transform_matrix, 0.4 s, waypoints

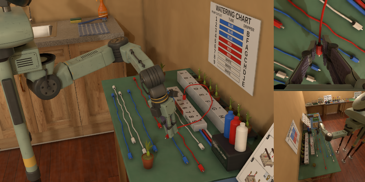R 622 -327 54, 25 -2 -97, 33 -94 10, 13. Base. Camera 133 -1215 720, 34 83 -44, 91 -41 -6
matrix: 0.908 0.335 0.251 0.622 0.350 -0.937 -0.017 -0.327 0.230 0.103 -0.968 0.054; gripper: 0.013
base: 0.000 0.000 0.000

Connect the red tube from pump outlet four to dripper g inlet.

matrix: 0.791 0.101 0.604 0.665 0.180 -0.981 -0.073 -0.290 0.585 0.166 -0.794 0.092; gripper: 0.000
